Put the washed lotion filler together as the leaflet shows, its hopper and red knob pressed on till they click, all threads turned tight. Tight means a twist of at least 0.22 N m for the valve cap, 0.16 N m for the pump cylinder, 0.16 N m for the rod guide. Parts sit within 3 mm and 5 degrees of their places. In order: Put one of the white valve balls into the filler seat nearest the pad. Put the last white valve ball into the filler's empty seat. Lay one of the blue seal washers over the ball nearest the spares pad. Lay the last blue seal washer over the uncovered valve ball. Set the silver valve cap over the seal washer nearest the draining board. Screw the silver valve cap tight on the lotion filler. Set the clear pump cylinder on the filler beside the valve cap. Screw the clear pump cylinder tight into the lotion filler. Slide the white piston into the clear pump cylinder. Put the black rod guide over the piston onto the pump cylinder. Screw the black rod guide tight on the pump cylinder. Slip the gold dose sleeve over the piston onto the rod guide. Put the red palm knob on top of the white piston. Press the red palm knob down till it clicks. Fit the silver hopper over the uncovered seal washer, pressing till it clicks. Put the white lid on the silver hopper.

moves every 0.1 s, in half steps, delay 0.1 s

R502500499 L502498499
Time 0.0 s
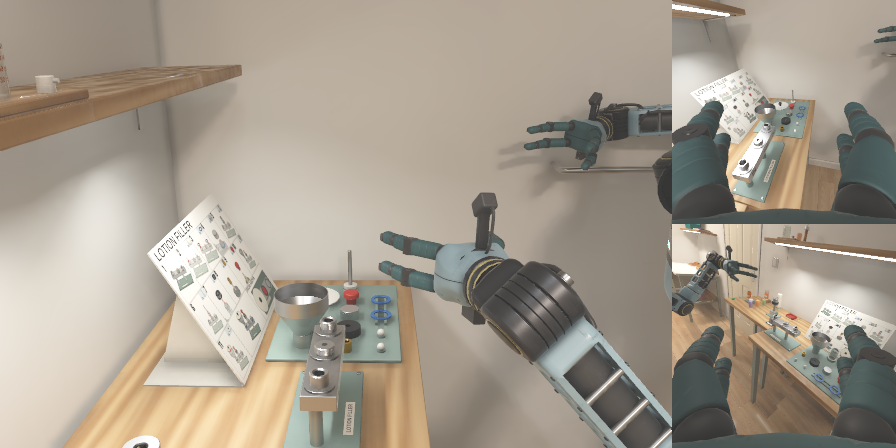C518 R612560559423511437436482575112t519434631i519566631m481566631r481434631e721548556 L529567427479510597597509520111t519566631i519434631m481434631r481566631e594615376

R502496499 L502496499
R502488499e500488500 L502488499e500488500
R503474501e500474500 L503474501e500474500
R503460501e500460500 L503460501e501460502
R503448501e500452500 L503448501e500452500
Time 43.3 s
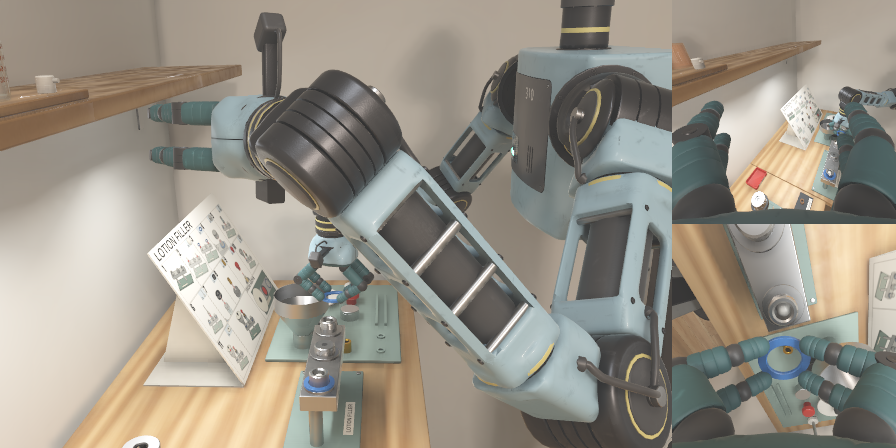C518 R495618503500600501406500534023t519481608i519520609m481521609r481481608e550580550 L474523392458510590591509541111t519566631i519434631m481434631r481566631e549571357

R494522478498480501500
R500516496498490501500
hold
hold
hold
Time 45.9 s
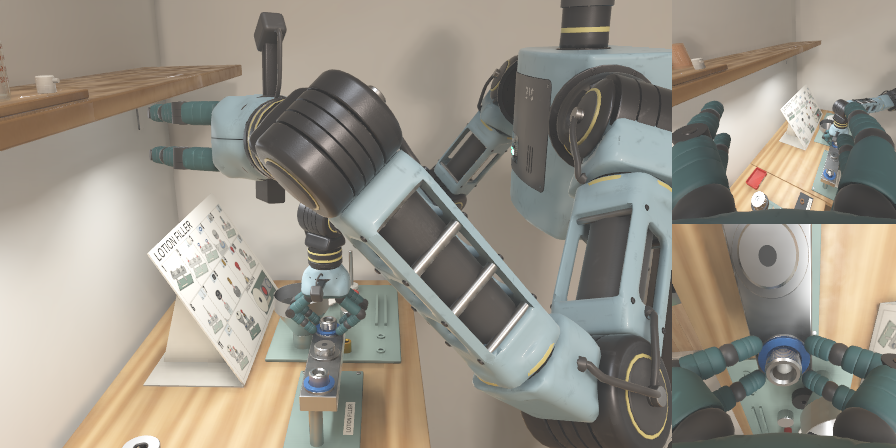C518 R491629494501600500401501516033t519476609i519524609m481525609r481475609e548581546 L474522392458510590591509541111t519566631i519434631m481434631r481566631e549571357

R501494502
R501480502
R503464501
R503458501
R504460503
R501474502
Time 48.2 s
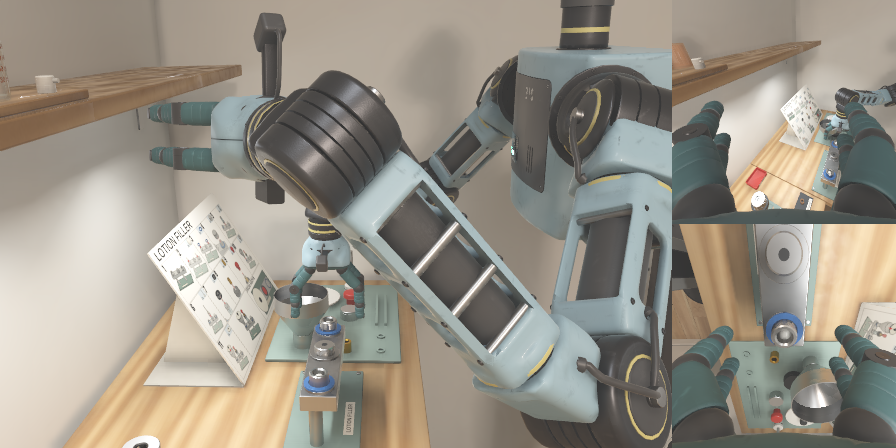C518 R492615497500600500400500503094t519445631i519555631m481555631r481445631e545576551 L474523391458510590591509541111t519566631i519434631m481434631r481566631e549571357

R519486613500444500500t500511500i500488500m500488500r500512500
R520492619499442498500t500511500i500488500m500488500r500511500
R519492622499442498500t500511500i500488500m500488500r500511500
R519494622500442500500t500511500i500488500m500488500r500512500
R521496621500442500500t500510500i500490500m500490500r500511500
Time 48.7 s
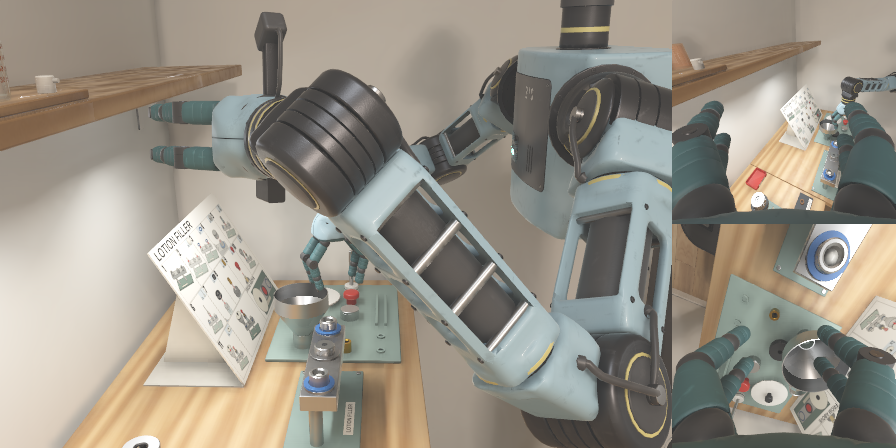C518 R496612522500600499409500459060t519462632i519538631m481538631r481461631e554565571 L474522392458510590591509541111t519566631i519434631m481434631r481566631e549571357

R520506615502440499500t500504499i500494499m500494499r500506499
R519516608502438499500t500503500i500497500m500496500r500504500
R516530597503436501500t500504499i500495499m500495499r500505499
R513544582501436502500t500508498i500489498m500489498r500511498
R513562567500436500500t500501500i500500501m500500501r500501500
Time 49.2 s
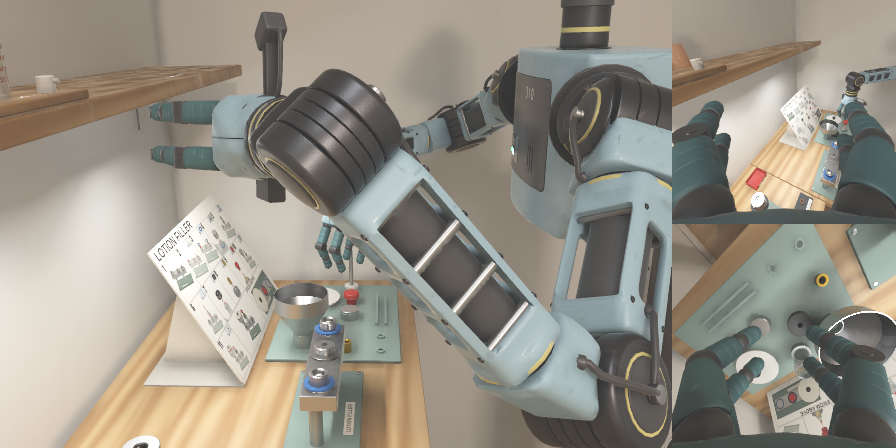C518 R500614547500600500438500421040t519472631i519528631m481528631r481471631e567552583 L474522392458510590591509541111t519566631i519434631m481434631r481566631e549571357

R510574553500438500500t500498501i500503501m500503501
R507586537503440501500
R506590522503444501500
R505580511501454502500t500499500
R502562504501466502500
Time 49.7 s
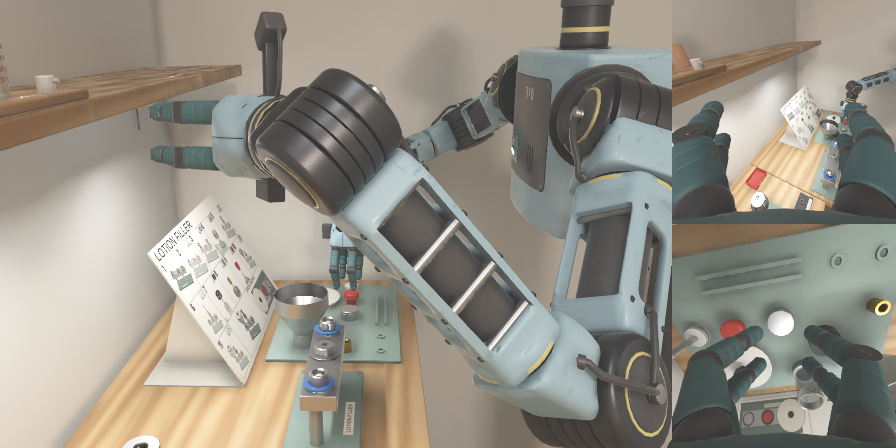C518 R502631559500600500482500402039t519473631i519527631m481527631r481473631e570552584 L474522392458511590591509541111t519566631i519434631m481434631r481566631e549571357

R503536501r500499500
hold
hold
R502498499500500500500
hold
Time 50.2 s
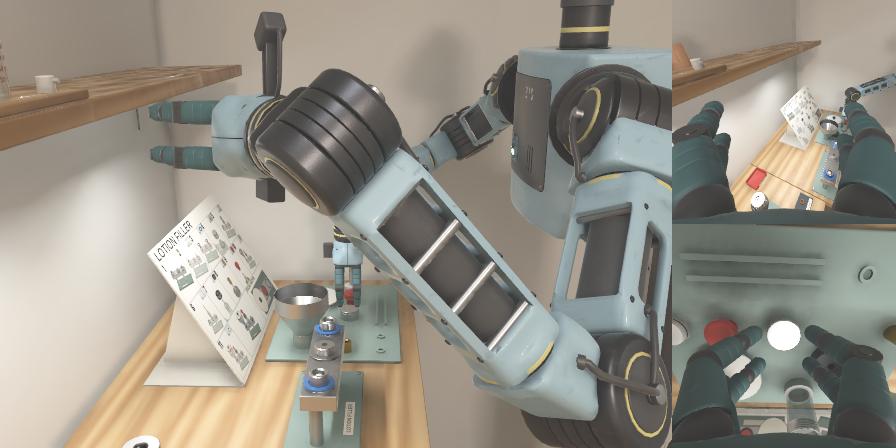C518 R502640560500600500497500400040t519472631i519528631m481528631r481472631e569556582 L474522392458510590591509541111t519566631i519434631m481434631r481566631e549571357

hold
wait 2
R503520501
R503538501
R503548501
R503542501
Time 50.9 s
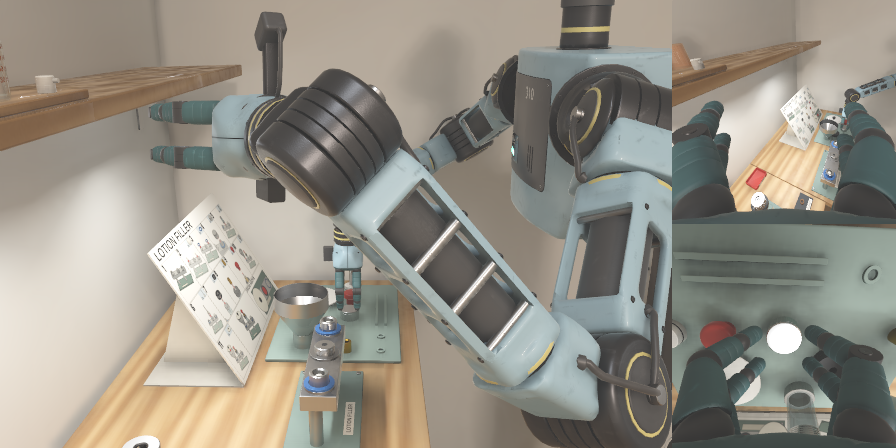C518 R502643560500600500497500400040t519472631i519528631m481528631r481472631e569557581 L474522392458510590591509541111t519566631i519434631m481434631r481566631e549571357

R503526501
hold
R502502499
hold
hold
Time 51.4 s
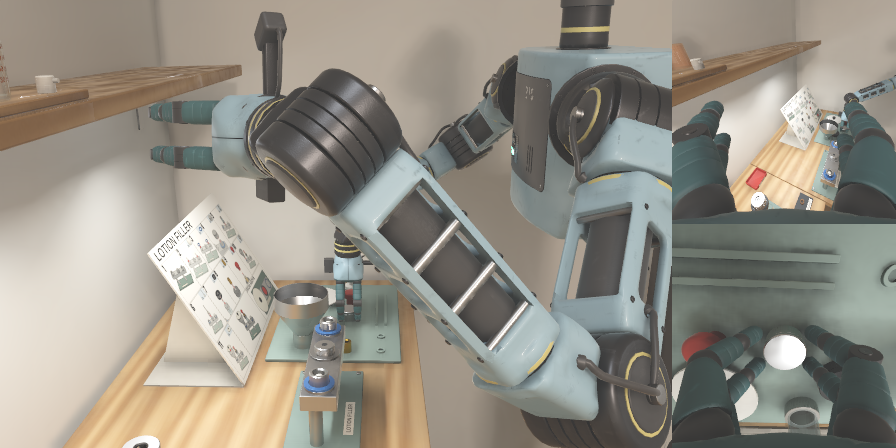C518 R502649560500600500497500400040t519472631i519528631m481528631r481472631e568560579 L474522392458510590591509541111t519566631i519434631m481434631r481566631e549571357

Rt500505500i500495500m500495500r500505500
hold
Rt500505500i500495500m500495500
Rt500505500i500495500m500495500r500505500
Rt500505500i500495500m500495500
Rt500501500i500499500m500499500r500502500
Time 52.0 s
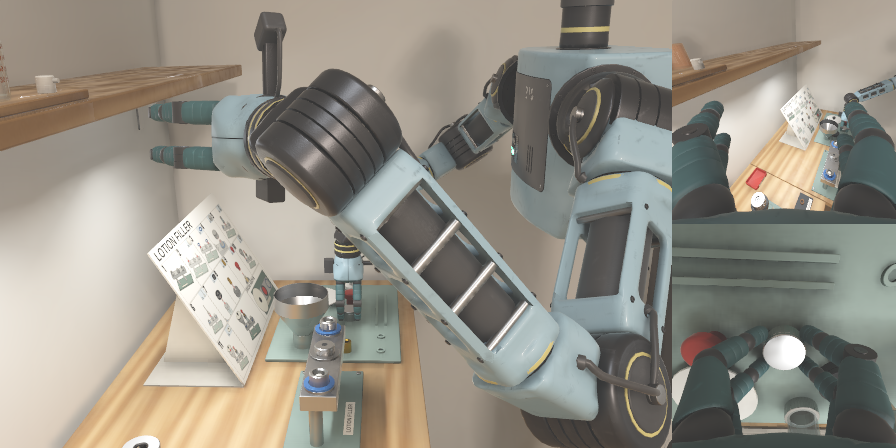C518 R502649560500600500497500400029t519477631i519523631m481523631r481477631e568560579 L474522392458510590591509541111t519566631i519434631m481434631r481566631e549571357

Rt500503499i500494498m500495498r500504499
Rt500506497i500489496m500490496r500509497
Rt500507497i500488496m500489496r500510497
Rm500491497
hold
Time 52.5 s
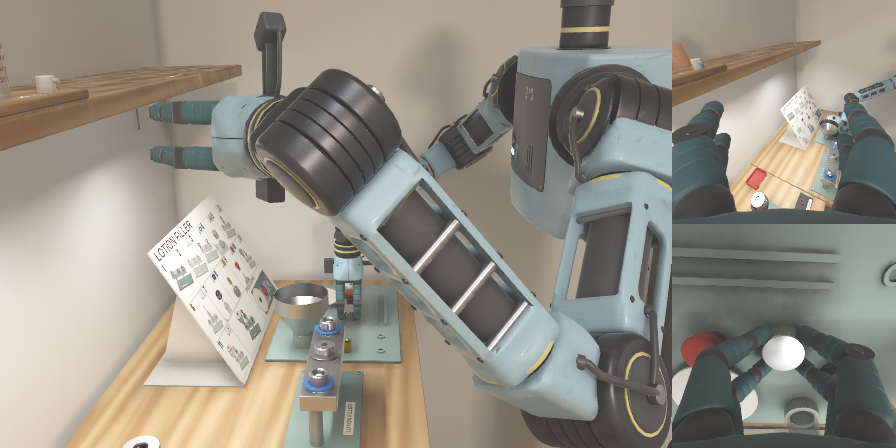C518 R502649560500600500497500400023t519480630i519520631m481518630r481481630e568560579 L474522392458510590591509541111t519566631i519434631m481434631r481566631e549571357

hold
hold
R502474499500490500500
R503448496500478500500
R506422484500452500500
R508410467500428500500
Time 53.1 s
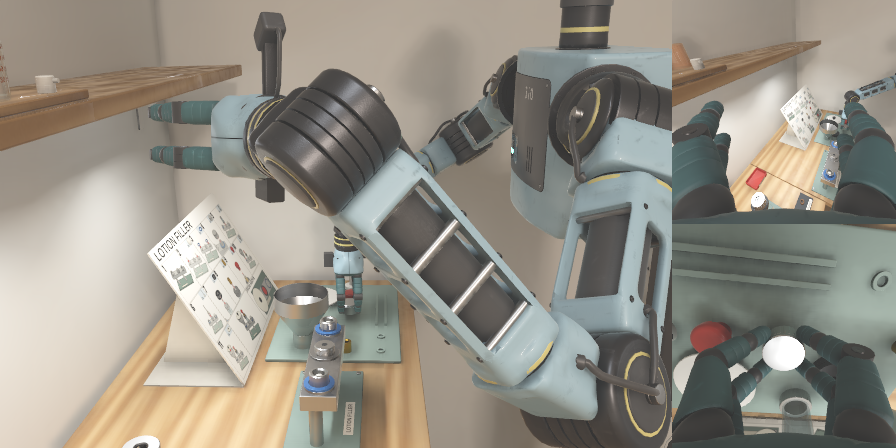C518 R502643559500600500506500400023t519480630i519520631m481518630r481481630e569558580 L474522392458510590591509541111t519566631i519434631m481434631r481566631e549571357

R515412439500412500500t500508498i500487496m500489497r500510497
R519424415500404500500t500509498i500486495m500488496r500512496
R524442397502404499500t500509497i500485494m500487495r500513495
R520452386502404499500m500488496
R513456380499406498500t499509497
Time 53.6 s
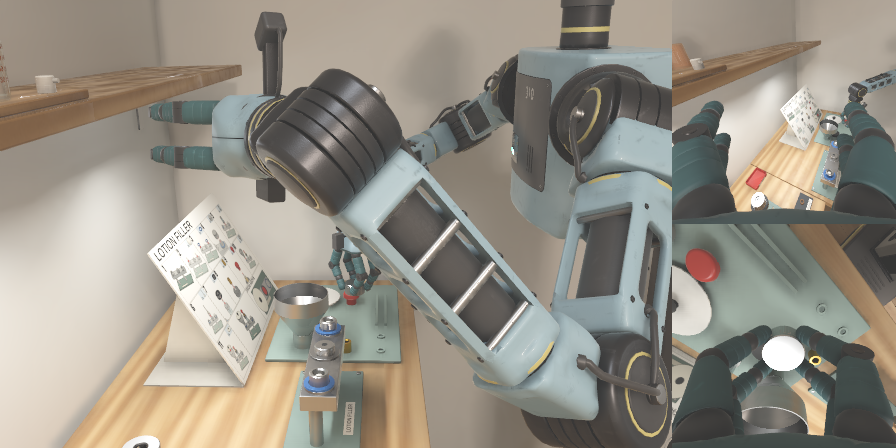C518 R505626543499600501569501428022t519481630i519519630m481518630r481482630e568552583 L474522392458510590591509541111t519566631i519434631m481434631r481566631e549571357

R502456379499406498500
R487458382499406498500
R473458384500404500500
R461458388500406500500
R452458392500408500500
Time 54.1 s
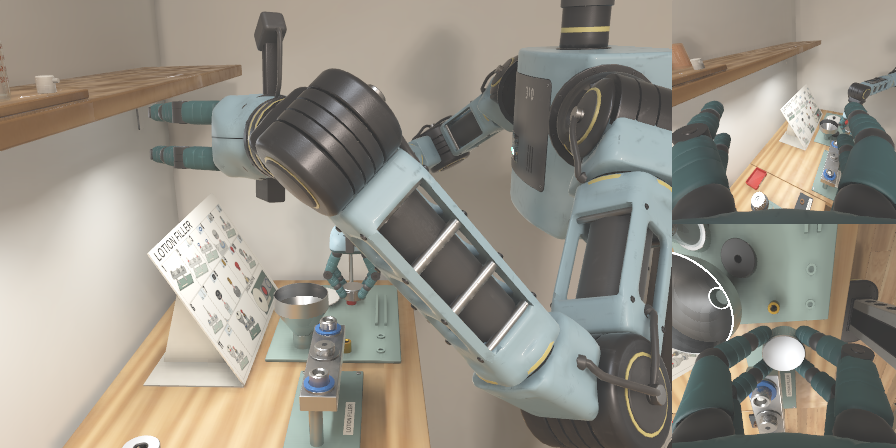C518 R503617515500600501600500495022t519481630i519519630m481518630r481482630e555561574 L474522392458511590591509541111t519566631i519434631m481434631r481566631e549571357

R449462400498412501500
R452472410498418501500
R468494438498430501500
R483516466498446501500
R497520488498470501500
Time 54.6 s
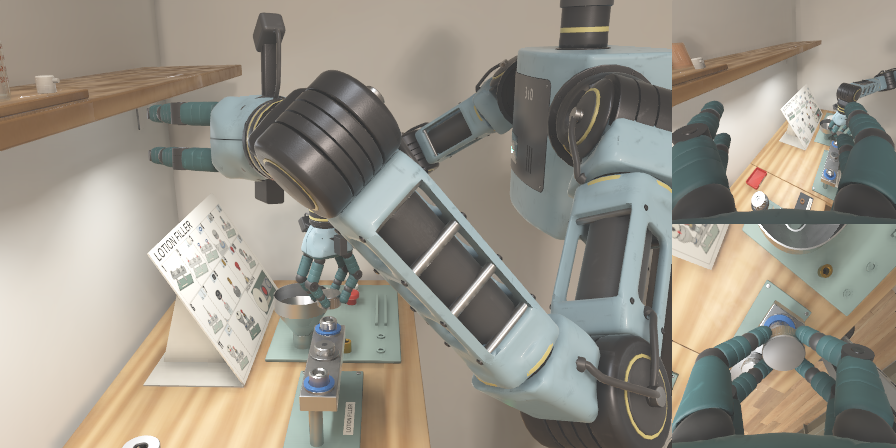C518 R492612495500600501583499556022t519481630i519519630m481518630r481482630e536563558 L474523392458510590591509541111t519566631i519434631m481434631r481566631e549571357

R500510500498488501500
hold
hold
hold
R503512501
R503526501
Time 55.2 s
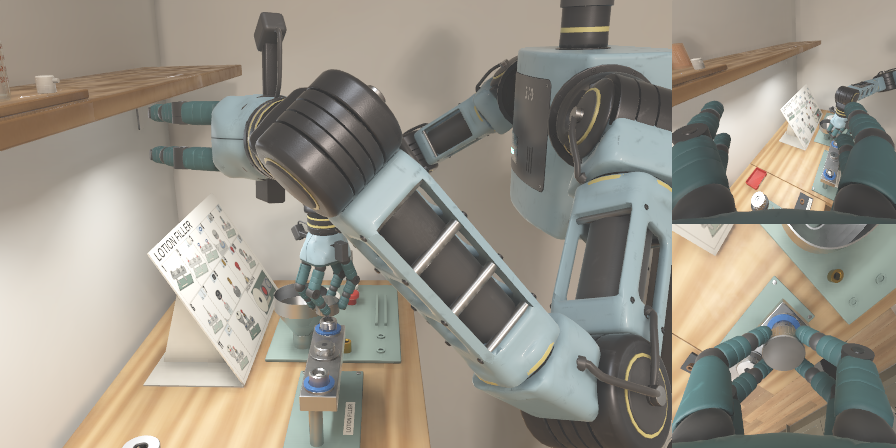C518 R492614495500600500577500564022t519481630i519519630m481518630r481482630e536563557 L474522392458510590591509541111t519566631i519434631m481434631r481566631e549571357

R503534501
R504532503501502502500
R504520503501516502500
R503508501500536500500
R501500502498572501500
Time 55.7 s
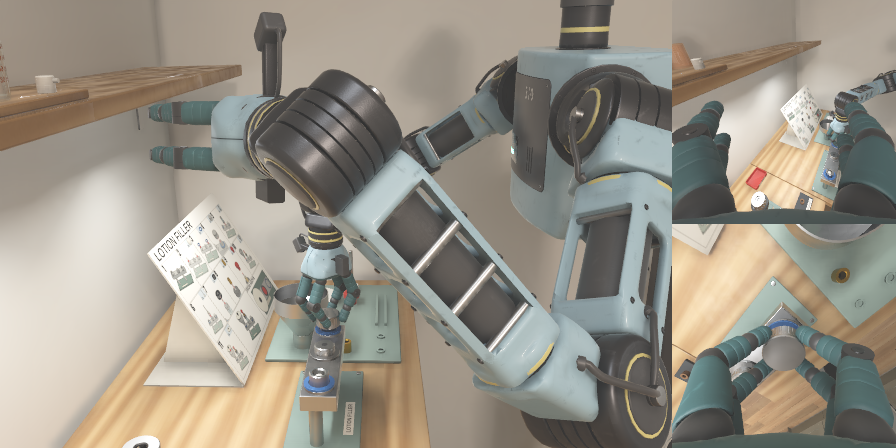C518 R492620495500600500579500561022t519481630i519519630m481518630r481482630e537565557 L474522392458510590591509541111t519566631i519434631m481434631r481566631e549571357

R501500502498604501500
R502500499500626500500
R502500499500632500500
R500500500500634500500e520534477
R500500500500634500500
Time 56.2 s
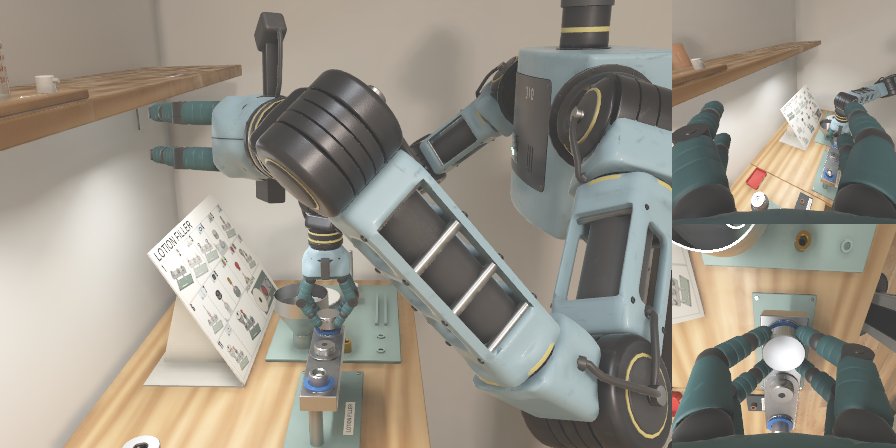C518 R492620494500600500599500487022t519481630i519519630m481518630r481482630e539569554 L474522392458510590591509541111t519566631i519434631m481434631r481566631e549571357

R500500500500634500500
R500500500500634500500
R500500500500634500500
R500500500500634500500
R500500500501634502500
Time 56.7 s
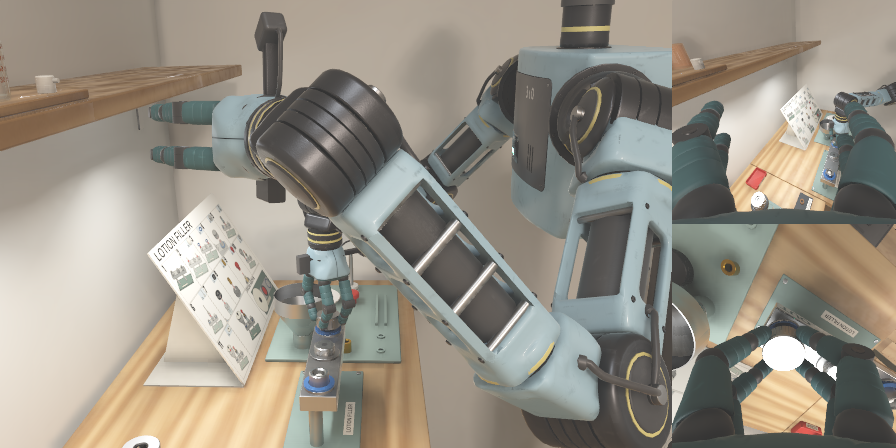C518 R492620495500600500537500407022t519481630i519519630m481518630r481482630e544577549 L474522392458510590591509541111t519566631i519434631m481434631r481566631e549571357

R500500500501636502500
R501500502500636500500e527536456
R501500502498634501500
R501500502500634500500
R501500502500634500500
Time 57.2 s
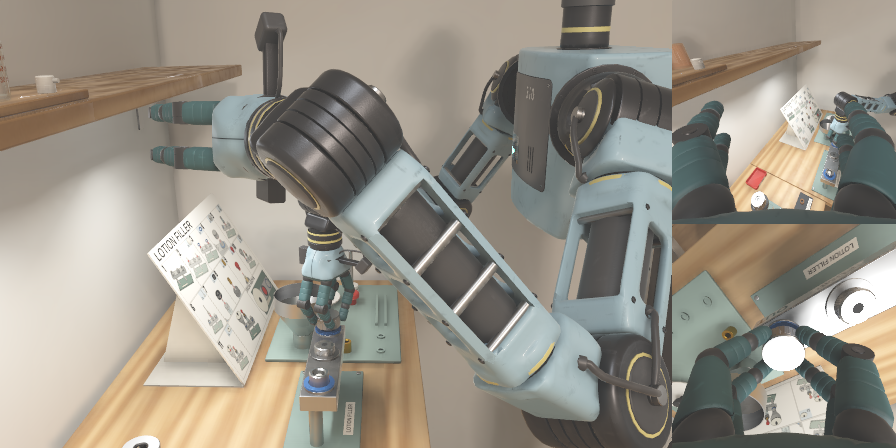C518 R491620495500600500436500423022t519481630i519519630m481518630r481482630e550585540 L474522392458510590591509541111t519566631i519434631m481434631r481566631e549571357

R501500502500634500500
R501500502501634502500
R503500501501634502500
R503500501501634502500i501486495m501488495r501512496
R503500501498634501500
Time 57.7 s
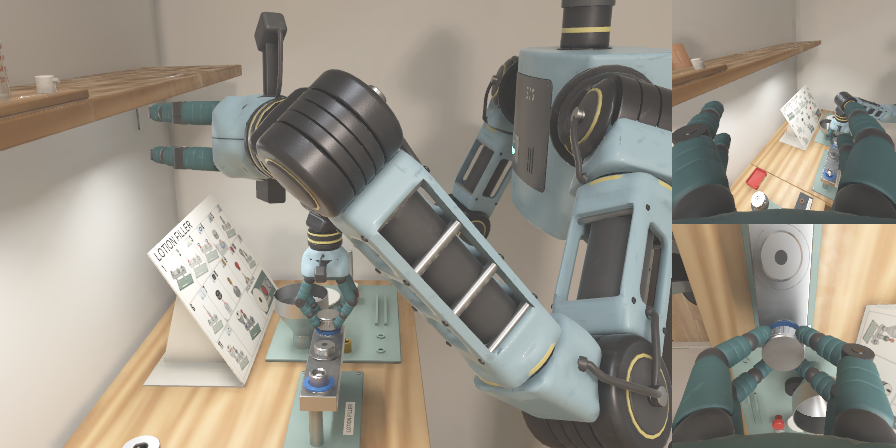C518 R492620495500600500402500519022t519481630i519519630m481518630r481482630e556590527 L474522392458510590591509541111t519566631i519434631m481434631r481566631e549571357

R503500501500634500500e516506455
R503500501500634500500e506502480
R503500501501634502500e500500496
R503500501501634502500e500500500
R502498499501626502500e498498501
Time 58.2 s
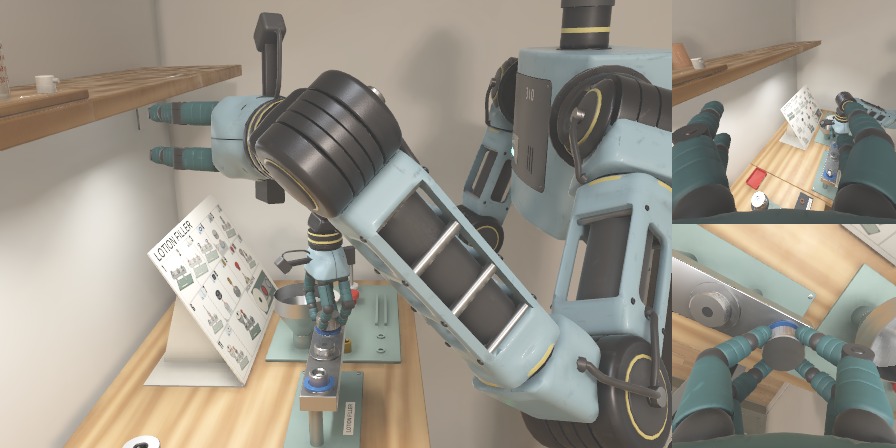C518 R492621495500600500459500591022t519481630i519519630m481518630r481482630e560592519 L474523392458510590591509541111t519566631i519434631m481434631r481566631e549571357

R501498502500586500500
R501498502500542500500
hold
hold
hold
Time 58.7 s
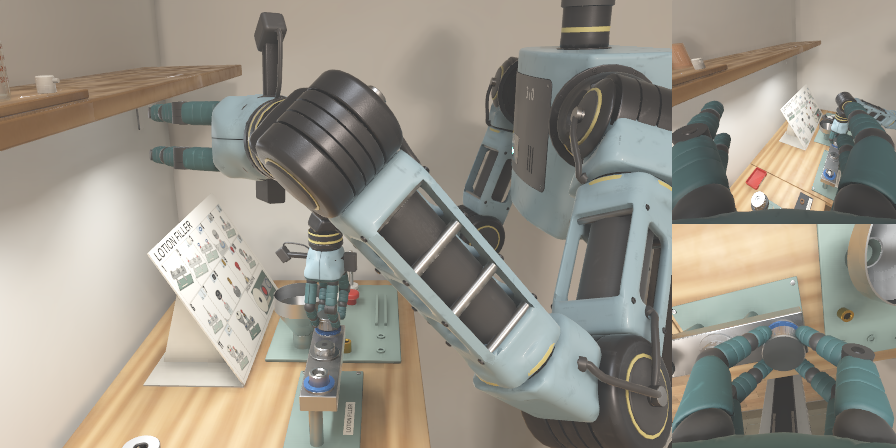C518 R492621495500600500528500596022t519481630i519519630m481518630r481482630e560591518 L474522392458510590591509541111t519566631i519434631m481434631r481566631e549571357

R501500502500498500500t500507498i501489497m501491497r501509497
R501500502500486500500t500502499i500496499m500497499r500503499
R501500502500446500500t500499500i500501500m500501500r500499500
R501500502500402500500t500497500i500503500m500503500r500497500e480492554
R501500502500374500500t500497500m500503500r500497500
R501498502500364500500
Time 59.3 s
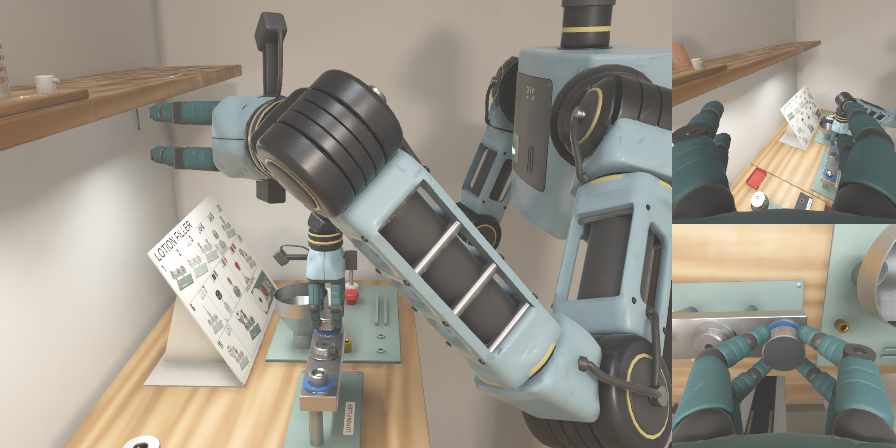C518 R492621495500600501499499600026t519480630i519521631m481520630r481480630e558591522 L474522392458510590591509541111t519566631i519434631m481434631r481566631e549571357

R501498502499362498500
R503498501499360498500
R504500503499360498500
R504500503497360499500
R503498501499362498500
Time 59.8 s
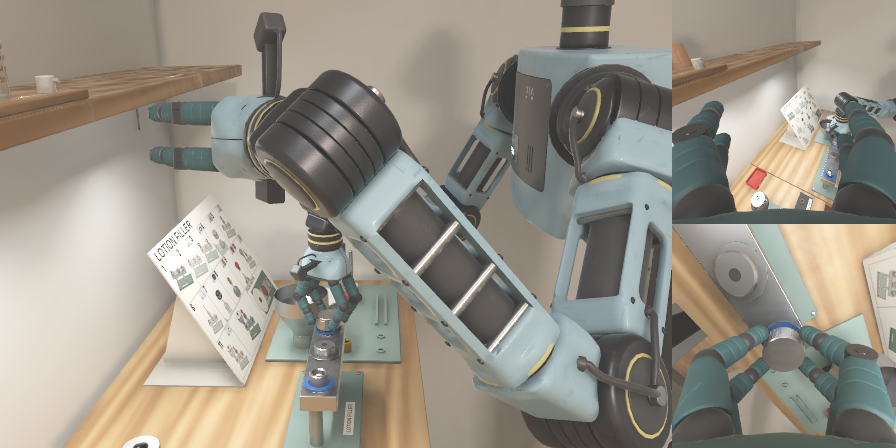C518 R491620494500600501416499555029t519477630i519522631m481522630r481477630e552586536 L474522392458510590591509541111t519566631i519434631m481434631r481566631e549571357

R501498502499362498500
R501498502499362498500
R502498504499362498500
R502498504500362500500
R502498504500364500500
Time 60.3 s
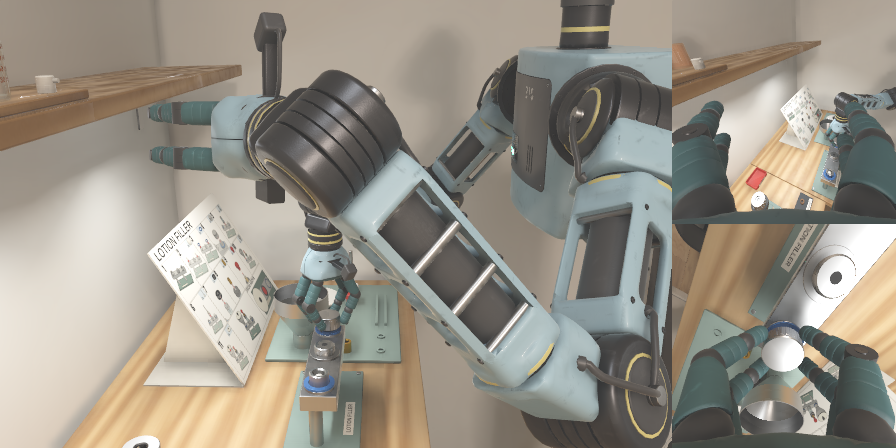C518 R492620494500600501420500441029t519477630i519522631m481522630r481477630e546579547 L474522392458510590591509541111t519566631i519434631m481434631r481566631e549571357

R503498501499364498500t500499500i500501500m500501500
R503498501499362498500m500502500r500499500
R501498502499362498500t500498501i500502501m500502501r500498501
R501498502500362500500
R503500501500362500500m500501501
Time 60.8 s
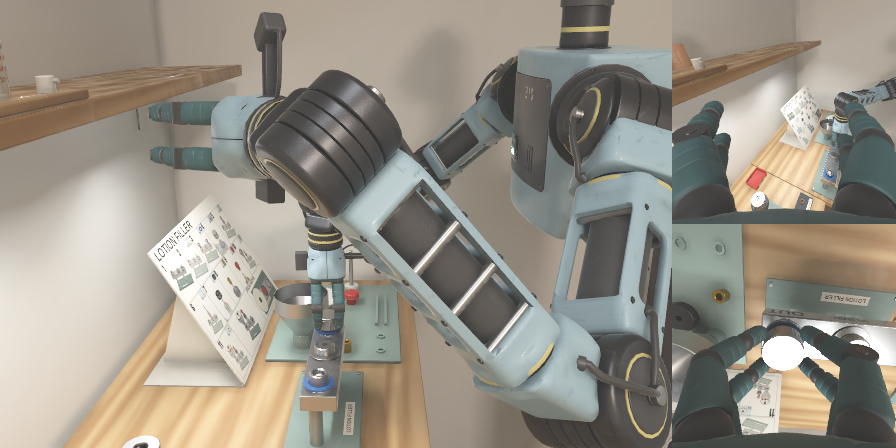C518 R492620494500600500516500401031t519476630i519523631m481523630r481477630e541571553 L474522392458510590591509541111t519566631i519434631m481434631r481566631e549571357

R503500501500370500500i500501500m500501500
R504498503500410500500
Rt499500500
hold
hold
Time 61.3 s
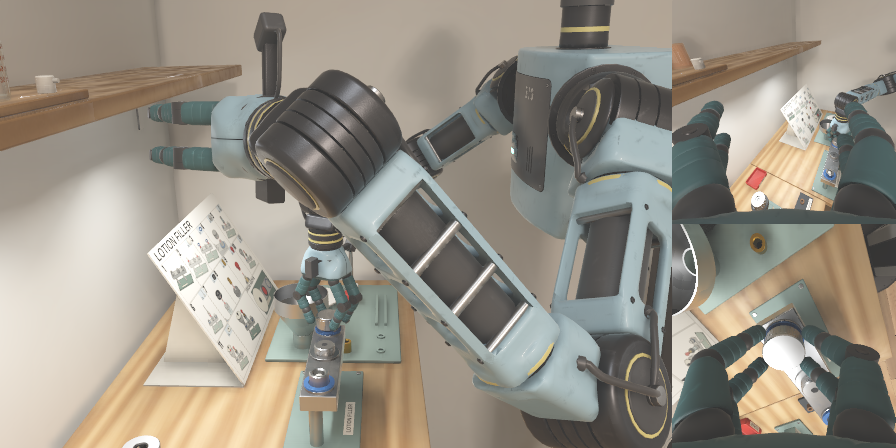C518 R492620495499600500584501445034t519475631i519525631m481525631r481475631e538566556 L474522392458510590591509541111t519566631i519434631m481434631r481566631e549571357

R501500502500500500500
hold
hold
R503498501500504500500t500505500i500495500m500495500r500505500
R503498501500506500500
R503498501500510500500t500505500i500495500r500505500
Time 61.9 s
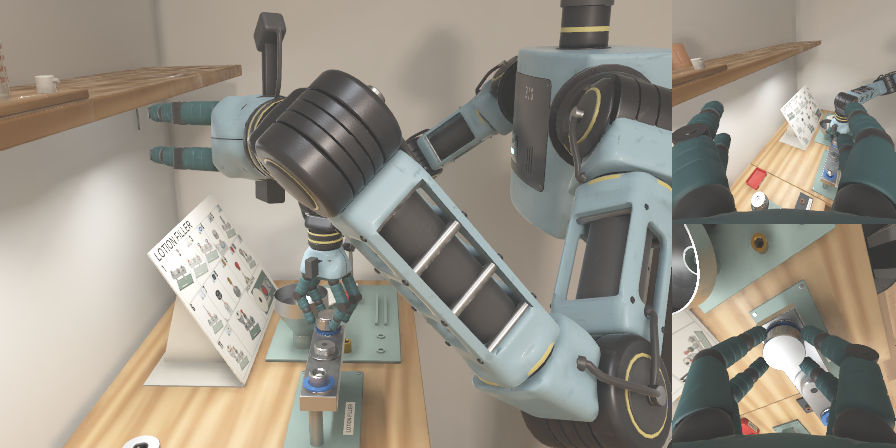C518 R492620495500600500584501445032t518476631i519524631m481524631r481476631e537566556 L474522392458510590591509541111t519566631i519434631m481434631r481566631e549571357

R501500502500518500500t500502499i500497499r500502499
R503500501500554500500t500505498i500493497m500494498r500506498
R503500501498594501500t500506498i500491497m500491497r500508497
R503500501498622501500t500507498i500490497m500490497r500509498
R503498501498630501500t500507498i500489497m500490497r500510497
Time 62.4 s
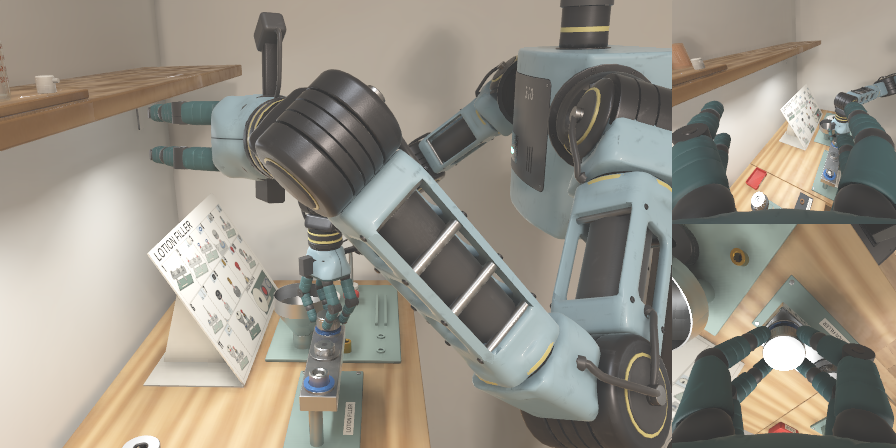C518 R492620495500600500554500416023t518480631i519519630m481519630r481481630e539568555 L474522392458510590591509541111t519566631i519434631m481434631r481566631e549571357

R503498501500630500500t500508497i500488496m500489496r500511496
R503498501500630500500t500509497i500486495m500487495r500513495
R503498501500632500500
R503498501500632500500
R502498499500632500500
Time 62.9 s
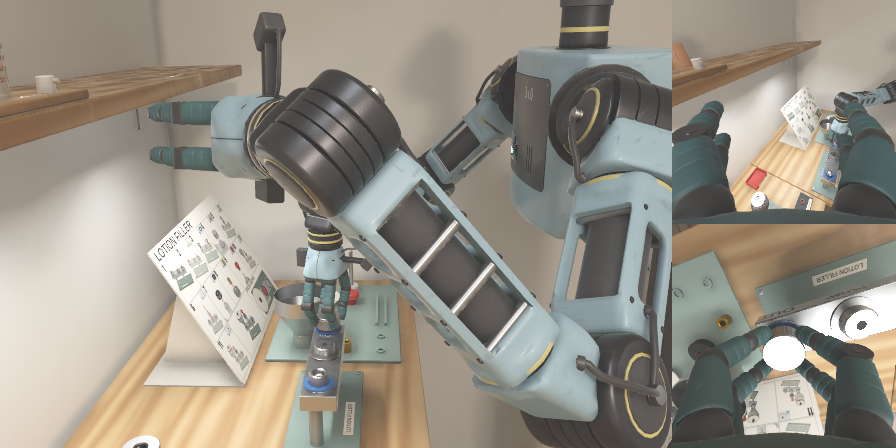C518 R492620495500600500455500411021t519481630i519519630m481518630r481482630e543575551 L474522392458510590591509541111t519566631i519434631m481434631r481566631e549571357

R502498499500632500500
R503498501501632502500
R503498501499630503500
R502498499499630503500
R502498499500630500500
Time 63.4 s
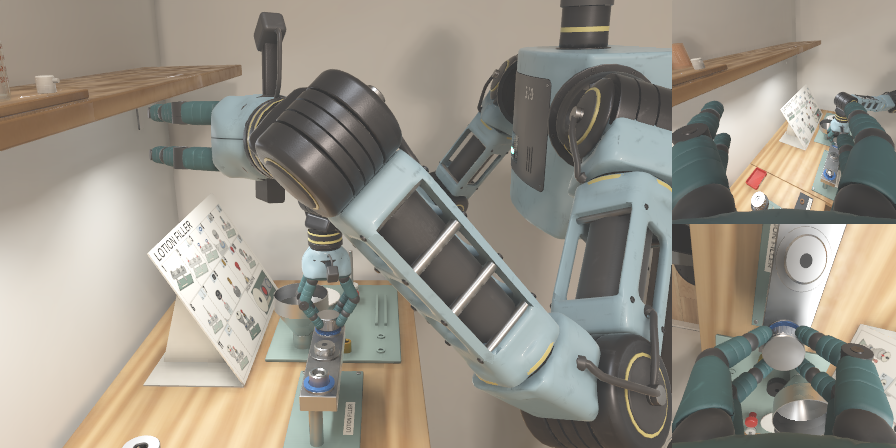C518 R492621495500600500401500484021t519481630i519518630m481518630r481482630e548582543 L474522392458510590591509541111t519566631i519434631m481434631r481566631e549571357

R502498499500632500500
R502498499500632500500
R502498499501632502500
R502498499501630502500e523520447
R500498500501630502500
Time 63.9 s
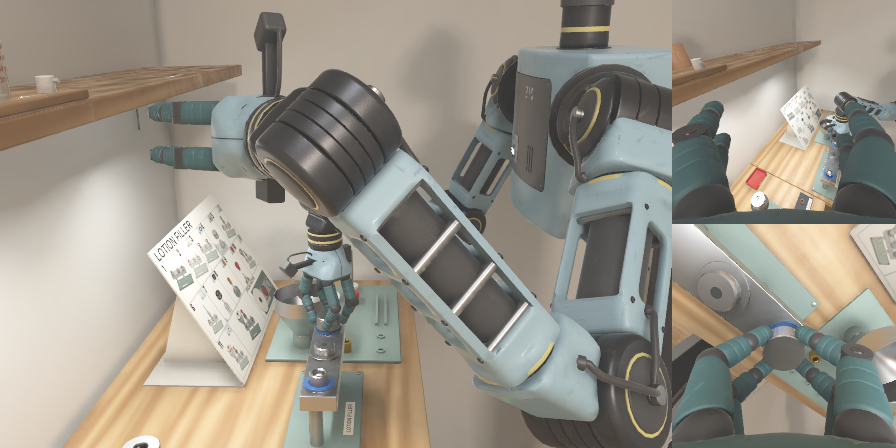C518 R492621495500600500445500583021t519481630i519518630m481518630r481482630e555588532 L474522392458510590591509541111t519566631i519434631m481434631r481566631e549571357

R500498500501630502500
R500498500501632502500e521510439
R500498500501632502500e516504455
R500498500500630500500e508502474
R501498502500622500500e504500480
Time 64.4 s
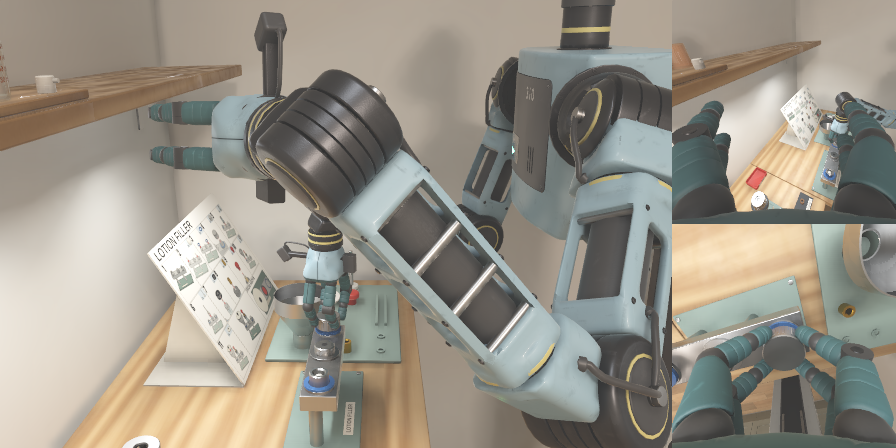C518 R492621495500600500544500590021t519482630i519519630m481518630r481482630e560591519 L474522392458510590591509541111t519566631i519434631m481434631r481566631e549571357

R501498502501584502500
R501498502501542502500
Rt499506498i501489496m501490496r501510496
Rt499505499i501491497m501492497r501508497
Rt500504499i501492497m501493498r501508498
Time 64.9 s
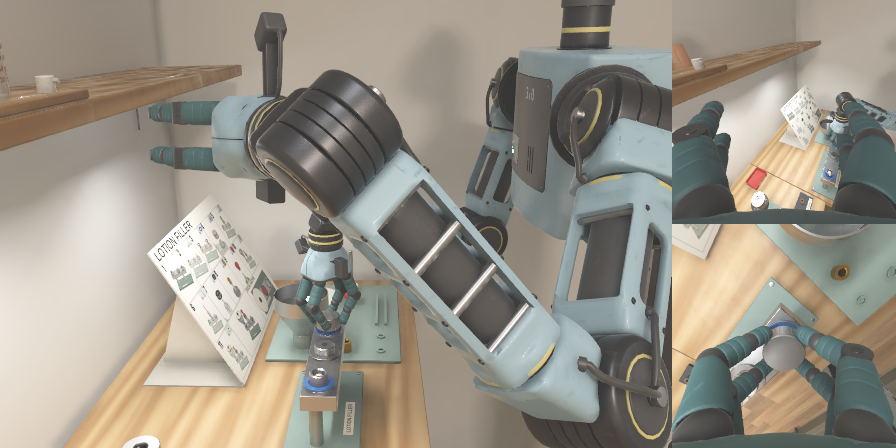C518 R492621495500600500581500559022t519481630i519519630m481519630r481482630e561592516 L474522392458510590591509541111t519566631i519434631m481434631r481566631e549571357

Rt500503499i501494498m501494498r501506498
R501498502500496500500t500501499i500498499m500498499r500502499
R501498502500486500500t500499500i500501500m500501500r500499500e500500487
R501498502500448500500t500497500i500503500m500503500r500497500e504498476
R503498501500408500500t500497500m500503500r500497500e504498476
R503500501500380500500e503498488
R503500501500370500500e500500496
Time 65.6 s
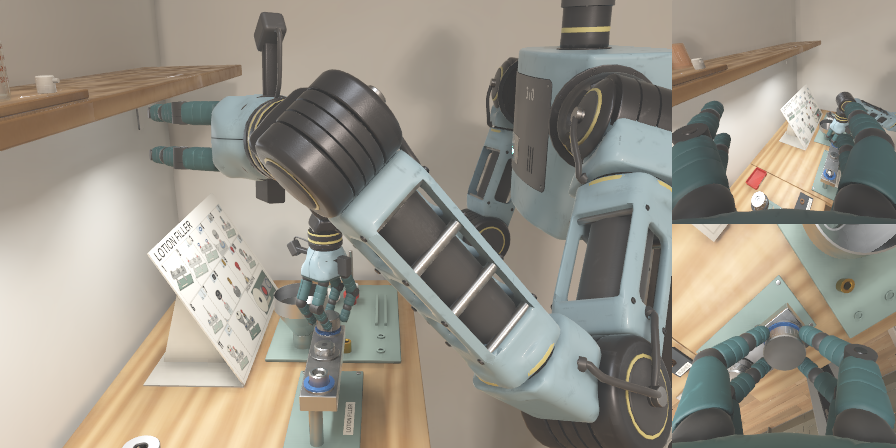C518 R491621494500600500568500574027t519479630i519522631m481522630r481479630e561591513 L474522392458510590591509541111t519566631i519434631m481434631r481566631e549571357

R501500502500368500500e499500498
R501500502500368500500e497500499
R501498502500370500500e497500499
R504498503500368500500e500500500
R504498503500368500500e499500498
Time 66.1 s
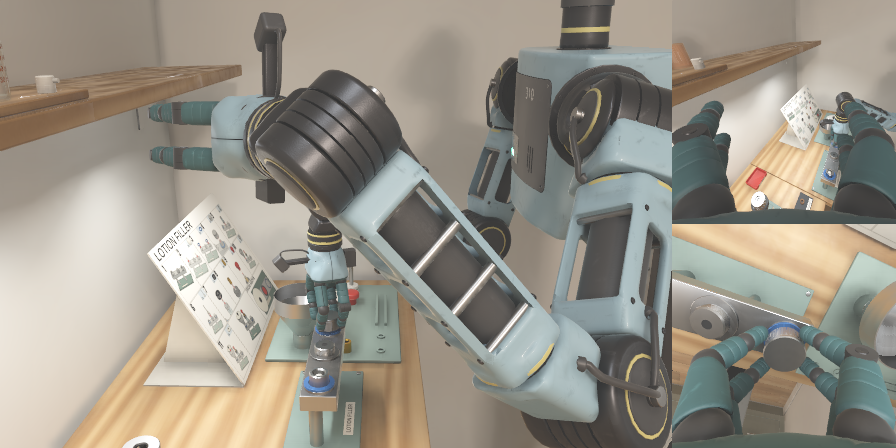C518 R491621494500600500463500593029t519478630i519523631m481523630r481478630e561591513 L474522392458510590591509541111t519566631i519434631m481434631r481566631e549571357

R504500503500368500500e501500497
R501500502500368500500t500499500i500501500r500499500e500498496
R501500502500368500500m500501500e498498496
R503500501500368500500t500498501i500502501r500498501e499500498
R503498501500370500500m500501501e497500499
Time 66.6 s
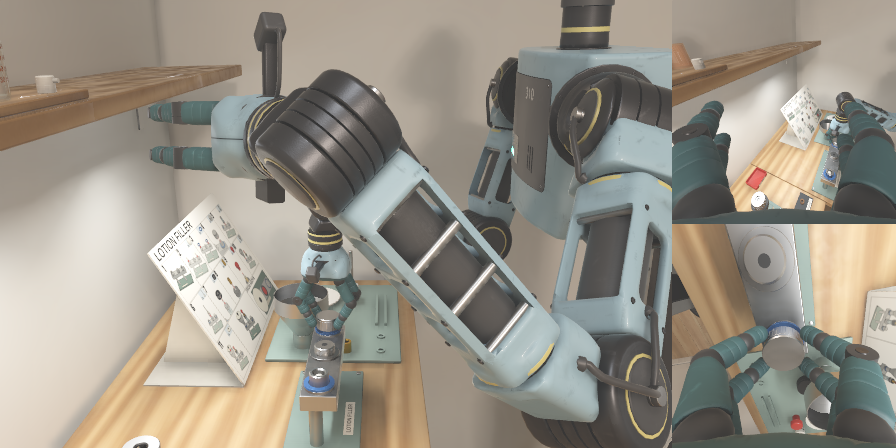C518 R491621495500600500401500514030t519477630i519523631m481523630r481477630e562591512 L474522392458510590591509541111t519566631i519434631m481434631r481566631e549571357

R503498501500370500500m500501501e497500499
R501498502500368500500r500499500e497498499
R501500502500368500500m500501500e497498499
R501500502500368500500e497498499
R503500501500368500500e497500499
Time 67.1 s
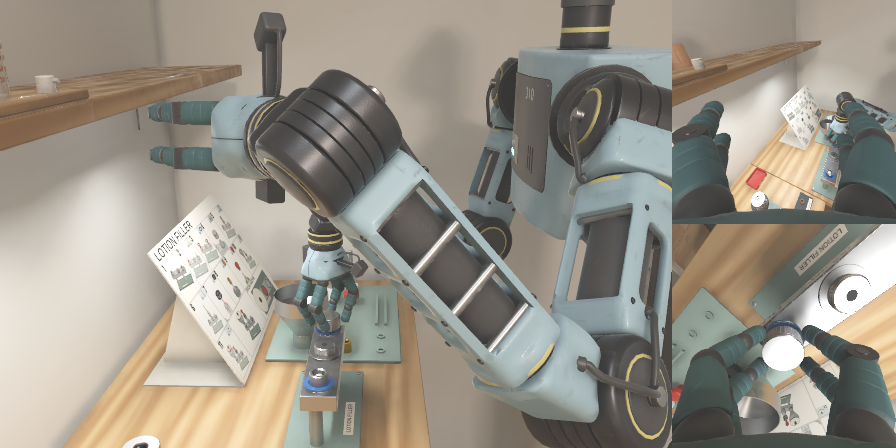C518 R491621494500600500430500428034t519475631i519525631m481524631r481475631e562591512 L474522392458510590591509541111t519566631i519434631m481434631r481566631e549571357

R504498503500368500500e497500499
R504498503502368499500e497500499
R501498502502370499500e497498499
R501500502500370500500e499498498
R503500501500376500500e499500498
